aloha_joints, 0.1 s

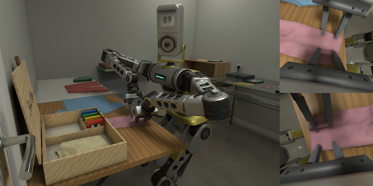R joints 113 28 -113 138 -94 49 27, 259 -12 22, 3 34 -94, 99 -11 0, 38. L joints 88 62 -101 140 -84 43 -26, 268 63 21, -7 -66 -74, -99 10 0, 38. Torso joints 257. Base. Camera 696 865 423, -45 -85 -27, -89 46 1
[1.530, 1.085, -1.771, 2.437, -1.461, 0.748, -0.455, 0.35, 1.973, 0.482, -1.980, 2.412, -1.643, 0.850, 0.463, 0.34, 0.257, 0.000, 0.000, 0.000]

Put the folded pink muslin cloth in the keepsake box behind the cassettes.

[1.525, 1.077, -1.774, 2.432, -1.470, 0.744, -0.452, 0.35, 1.971, 0.481, -1.983, 2.412, -1.648, 0.849, 0.465, 0.34, 0.257, 0.000, 0.000, 0.000]
